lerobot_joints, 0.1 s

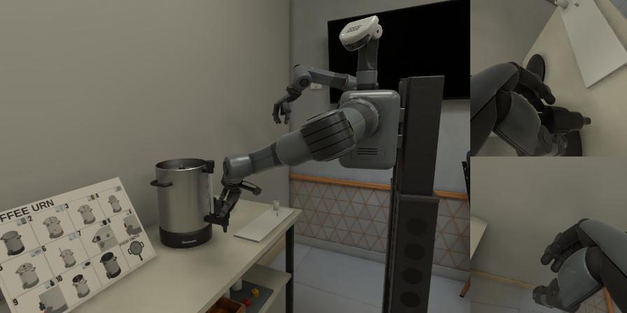R joints 113 128 -90 135 -97 83 -121, 400 -338 397, 1 -1 -100, 87 -50 1, 30, tips 16 23 124, 26 70 125, 6 70 125, -13 40 66. L joints 27 89 -50 131 77 -27 -45, 493 214 140, 44 5 -90, -9 100 1, 46, tips 17 -16 123, 26 -77 124, 6 -78 124, -13 -40 67. Torso joints 671. Base. Camera 116 1163 539, 33 -92 -20, -94 -33 -3
{"right_j1.pos": 112.9, "right_j2.pos": 127.6, "right_j3.pos": -90.3, "right_j4.pos": 134.5, "right_j5.pos": -96.8, "right_j6.pos": 83.0, "right_j7.pos": -121.3, "right_grip.pos": 32, "right_thumb_x.pos": 16.4, "right_thumb_y.pos": 23.2, "right_thumb_z.pos": 123.8, "right_index_x.pos": 25.7, "right_index_y.pos": 70.3, "right_index_z.pos": 124.6, "right_middle_x.pos": 5.6, "right_middle_y.pos": 70.0, "right_middle_z.pos": 124.5, "right_ring_x.pos": -13.1, "right_ring_y.pos": 40.3, "right_ring_z.pos": 66.4, "left_j1.pos": 26.5, "left_j2.pos": 88.8, "left_j3.pos": -50.3, "left_j4.pos": 131.0, "left_j5.pos": 77.3, "left_j6.pos": -27.3, "left_j7.pos": -44.8, "left_grip.pos": 47, "left_thumb_x.pos": 17.0, "left_thumb_y.pos": -15.5, "left_thumb_z.pos": 123.3, "left_index_x.pos": 26.3, "left_index_y.pos": -77.3, "left_index_z.pos": 124.3, "left_middle_x.pos": 5.6, "left_middle_y.pos": -77.8, "left_middle_z.pos": 124.4, "left_ring_x.pos": -13.1, "left_ring_y.pos": -40.2, "left_ring_z.pos": 66.6, "t1.pos": 670.9, "forward.pos": 0.0, "left.pos": 0.0, "turn_left.pos": 0.0}

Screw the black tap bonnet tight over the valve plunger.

{"right_j1.pos": 112.9, "right_j2.pos": 127.6, "right_j3.pos": -90.3, "right_j4.pos": 134.5, "right_j5.pos": -96.8, "right_j6.pos": 82.9, "right_j7.pos": -121.3, "right_grip.pos": 32, "right_thumb_x.pos": 16.6, "right_thumb_y.pos": 22.7, "right_thumb_z.pos": 123.4, "right_index_x.pos": 25.8, "right_index_y.pos": 70.4, "right_index_z.pos": 124.6, "right_middle_x.pos": 5.6, "right_middle_y.pos": 69.4, "right_middle_z.pos": 124.5, "right_ring_x.pos": -13.3, "right_ring_y.pos": 40.3, "right_ring_z.pos": 65.8, "left_j1.pos": 14.4, "left_j2.pos": 83.0, "left_j3.pos": -42.4, "left_j4.pos": 133.3, "left_j5.pos": 47.7, "left_j6.pos": -32.1, "left_j7.pos": -15.5, "left_grip.pos": 47, "left_thumb_x.pos": 16.9, "left_thumb_y.pos": -15.9, "left_thumb_z.pos": 123.3, "left_index_x.pos": 26.7, "left_index_y.pos": -77.3, "left_index_z.pos": 124.3, "left_middle_x.pos": 5.6, "left_middle_y.pos": -77.8, "left_middle_z.pos": 124.2, "left_ring_x.pos": -13.3, "left_ring_y.pos": -40.2, "left_ring_z.pos": 66.7, "t1.pos": 670.8, "forward.pos": 0.0, "left.pos": 0.0, "turn_left.pos": 0.0}
